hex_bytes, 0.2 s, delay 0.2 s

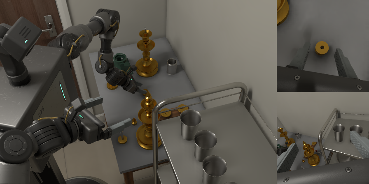R -104 679 546, 69 35 64, 69 -5 -72, 110. L -43 1294 1201, 64 73 26, 38 0 -93, 52. Base. Camera 2112, -4 74 67, 100 5 0

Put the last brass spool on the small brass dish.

8008008008008008000007C67FC8A380080080086B800800800
